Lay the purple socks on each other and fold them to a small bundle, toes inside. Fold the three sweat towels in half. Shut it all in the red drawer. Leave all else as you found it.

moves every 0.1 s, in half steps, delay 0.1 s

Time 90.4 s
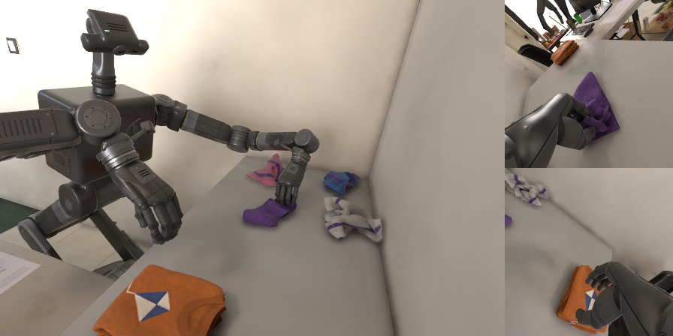C523 R459584363500600500593500462050t515514624i521579625m504579625r488579622l472581610e368542332 L536617459500600500552500585000t516457622i521442625m504443624r488446622l472444610e493585523

Li499508497m500503499
hold
L498494501t500491496
L497490499502500499500
L497488499
L496490498503500498500
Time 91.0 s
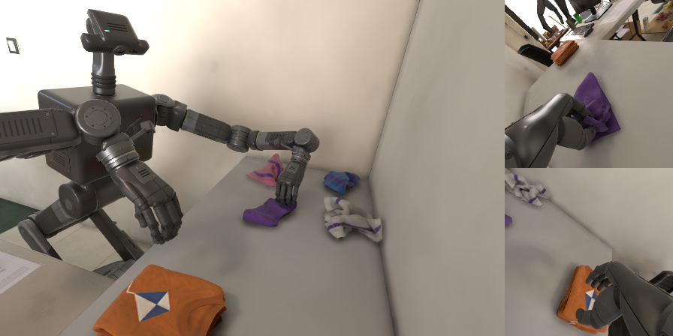C523 R459584363500600500593500462050t515514624i521579625m504579625r488579622l472581610e368542332 L536616459501600501552499585000t516457622i521442625m504444624r488447622l472444610e493584522

L496490498
L495488496
L495488496502500499500
L495488496503500498500
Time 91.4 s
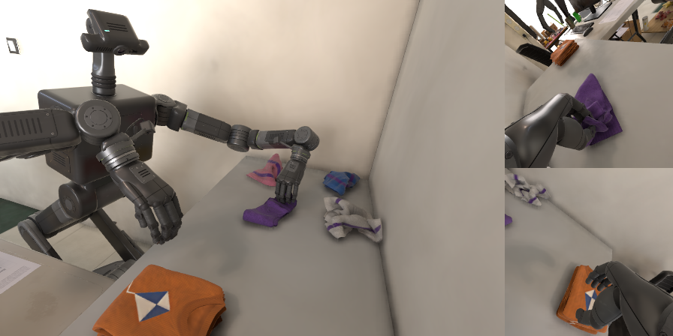C523 R459584363500600500593500462050t515514624i521579625m504579625r488579622l472581610e368542332 L536614458502600502552497585000t516457622i521442625m504444624r488447622l472444610e493584522

L492488495503500498500
L492488495503500498500
L494490494503500498500t501491497
L493492493503500498500
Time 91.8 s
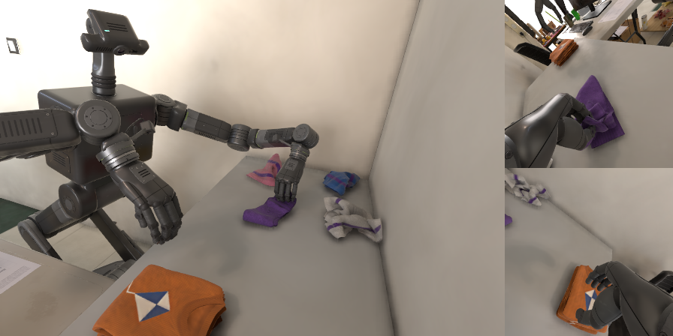C523 R459584363500600500593500462050t515514624i521579625m504579625r488579622l472581610e368542332 L535612457503600505552494585000t516457622i521442625m504444624r488447622l472444610e494583521

L493494493503500498500l500501500
L490494492503500498500i499509497
L490496492503500498500t501490496
L489498490503500498500
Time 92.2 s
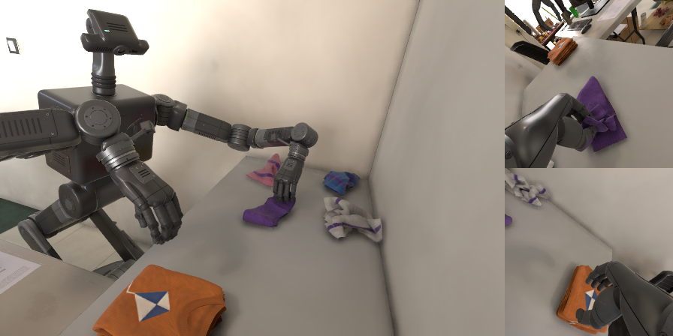C523 R459584363500600500593500462050t515514624i521579625m504579625r488579622l472581610e368542332 L533612455504600508552491585000t516457622i520442625m504444624r488447622l472445610e494583521

L490500488505500497500i500509497
L488500489
L487500487503500498500
L486502485503500498500
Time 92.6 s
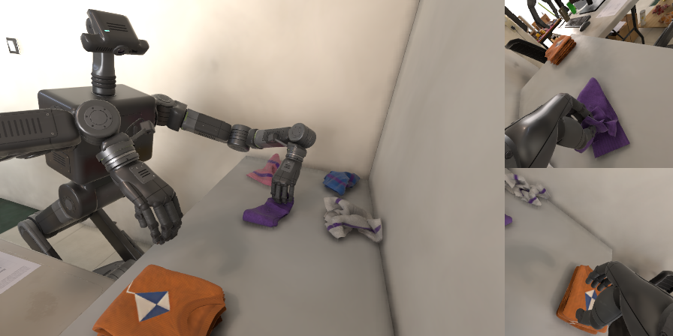C523 R459584363500600500593500462050t515514624i521579625m504579625r488579622l472581610e368542332 L531612453506599510552488585000t516457622i521443625m504444624r488447622l472445610e494583519

L486502485505500497500
L486502485505500497500
L486500485504502495500
L486500485t501491496
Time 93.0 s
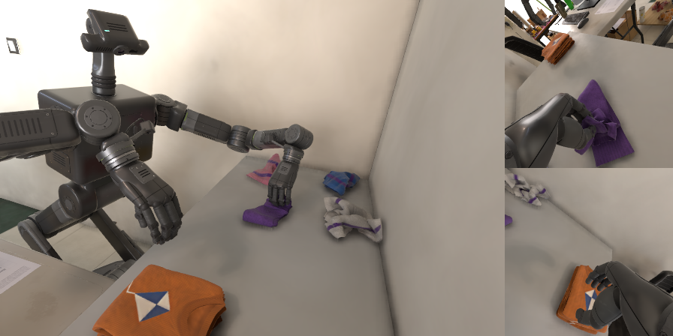C523 R459584363500600500593500462050t515514624i521579625m504579625r488579622l472581610e368542332 L529613450509599514552484584000t516457622i521443625m504444624r488447622l472445610e494583518

L490500488500500500500t500495498i500506498m501501500r500499500l500498500
L491500489t499505501i500499499m500497501r500493500l500494500
L492500491497500502500t499510502i500496500m500495501r500491500l500493499
L492500491497500502500t499511502i500495500m500494501r500492500l500492500
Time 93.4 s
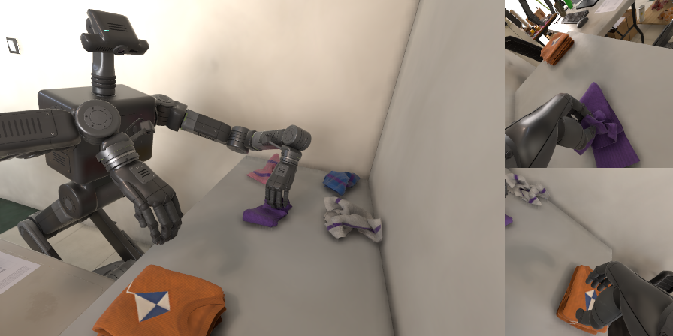C523 R459584363500600500593500462050t515514624i521579625m504579625r488579622l472581610e368542332 L527613447508599513552484584004t515461623i521442624m504442625r488442622l472441609e494584516

L492498491495500503500t499512502i500493501m500493501r500493500l500493500
L492498491t500506501i500496501m500496501r500496500
L492498491497500502500t500506500i500494500m500494500r500494500l500493500
L492498491497500502500t500502500i500498500m500498500r500497500l500497500
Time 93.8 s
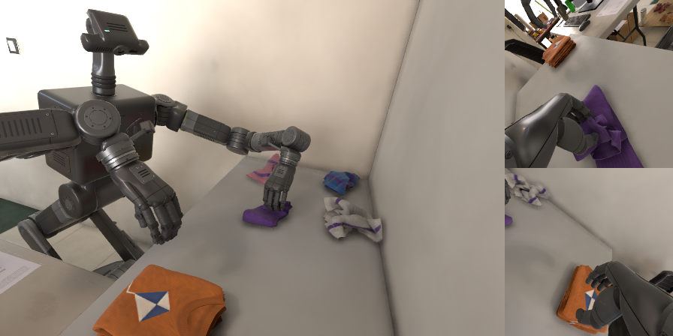C523 R459584363500600500593500462050t515514624i521579625m504579625r488579622l472581610e368542332 L526613445507599511552487584022t515472625i521435626m504435626r488435622l472433609e493585516

L492498491495500503500t500506500i500493500m500494500r500493500l500493500
L492498491t500502500i500498500m500498500r500498500l500498500
L492498491496500500500t500507500i500493500m500493500r500493500l500493500
L492498491496500500500t500502500i500499500m500498500r500498500l500498500
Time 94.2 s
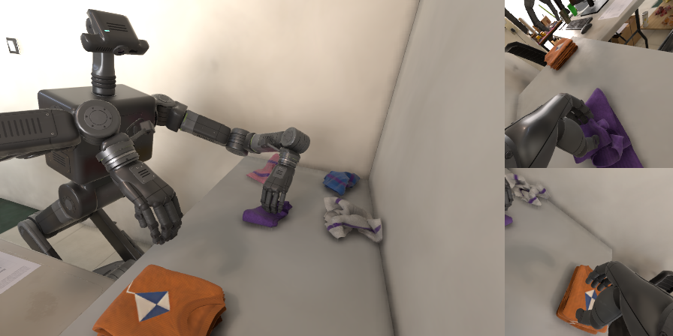C523 R459584363500600500593500462050t515514624i521579625m504579625r488579622l472581610e368542332 L524613443505600508552490585031t515476624i521430625m504430626r488430622l472428610e493586515

L492498491495500503500t500506500i500494500m500494500r500494500l500494500
L491498489t500502500i500498500m500498500r500498500l500498500
L490496488497500502500t500505500i500495500m500495500r500495500l500495500
L488496489495500503500t501502500i500498500m500498500r500498500l501498500
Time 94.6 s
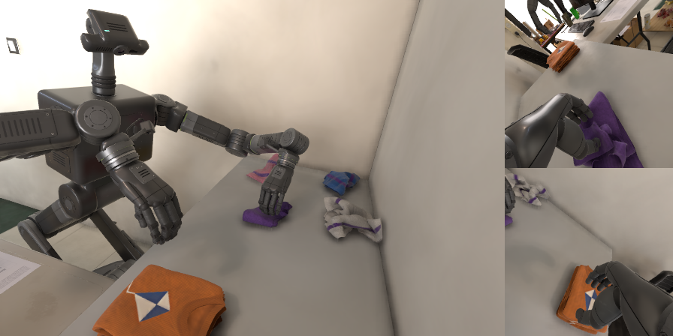C523 R459584363500600500593500462050t515514624i521579625m504579625r488579622l472581610e368542332 L523613440503600506553493585041t514481624i521425625m504425626r488424622l472423610e493587514

L488494489t501504500i500496500m500496500r500497500l501496500
L489496490497500502500m500498500
L489494490496500500500t500503500i500497500m500497500r500497500l500497500
L489494490495500503500t500503500i500498500r500497500
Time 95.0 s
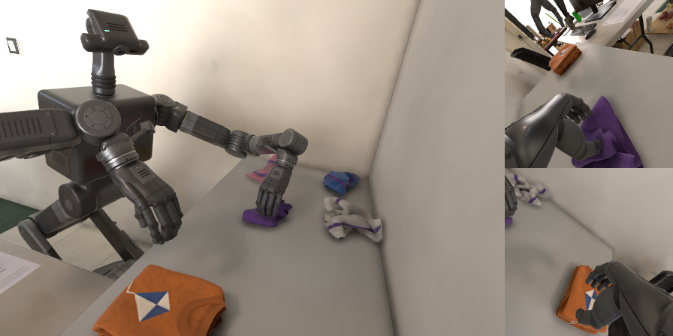C523 R459584363500600500593500462050t515514624i521579625m504579625r488579622l472581610e368542332 L521613438502600503553497585048t515485625i521422625m504421626r487421622l473419610e493588513

L489494490i500498500m500498500l500498500
L492494491497500502500t500502500i500498500m500498500r500498500l500498500
L492494491
L493494493
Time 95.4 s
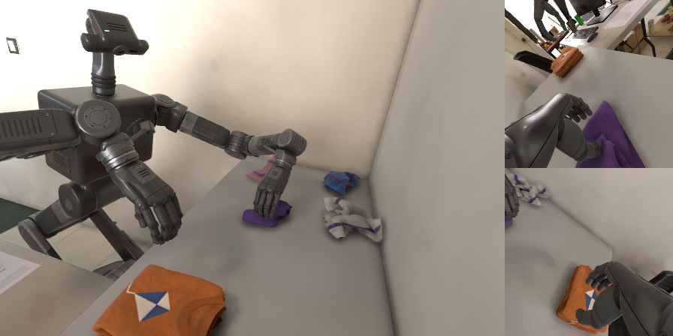C523 R459584363500600500593500462050t515514624i521579625m504579625r488579622l472581610e368542332 L519612435500600501553499585053t515487625i521419625m504419626r487419622l473416610e492588512

L493496497498500501500
hold
hold
hold
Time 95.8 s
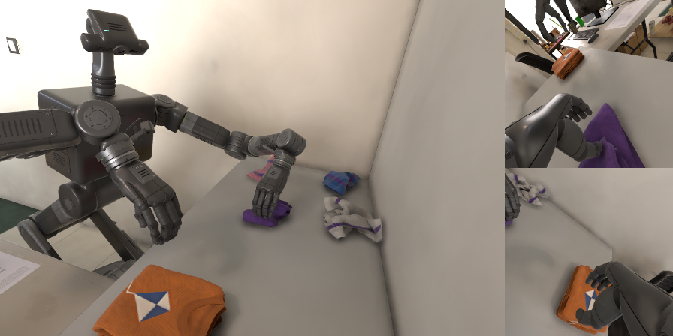C523 R459584363500600500593500462050t515514624i521579625m504579625r488579622l472581610e368542332 L518612435500600500553500585053t515487625i521419625m504419626r487419622l473416610e492588512

hold
hold
L501498502
hold
L499498503
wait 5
L498498501
L496498498500498500500
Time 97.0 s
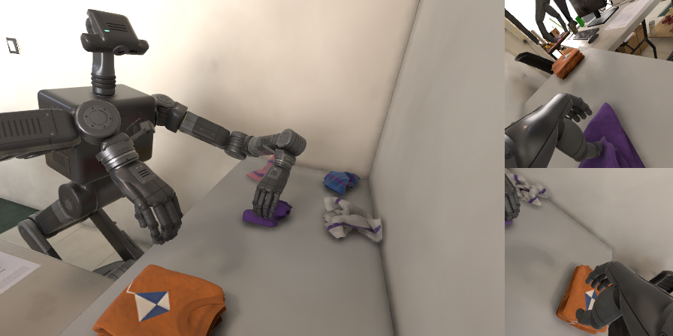C523 R459584363500600500593500462050t515514624i521579625m504579625r488579622l472581610e368542332 L519612435500600500553500585053t515487625i521419625m504419626r487419622l473416610e492588512

L491498494500496500500t500499500i500501500m500501500r500501500l500501500
L490498492499494498500
L490498492499494498500m500502500l500500499
L490500492500494500500t500499500r500501500l500501500
